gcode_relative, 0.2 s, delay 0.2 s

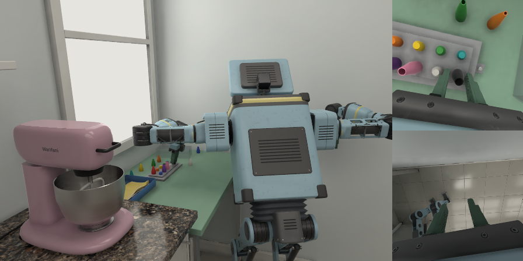R 262 -434 116, 0 0 -100, -25 -97 0, 42. L 363 455 39, 10 23 -97, 91 -41 0, 33. Base. Camera -1231 402 609, 97 -5 -24, -6 -100 -3

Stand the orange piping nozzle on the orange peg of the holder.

T2 G91 G1 X2.2 Y1.7 Z20.8 A-0.2 B0.1 C-1.0 S32.5
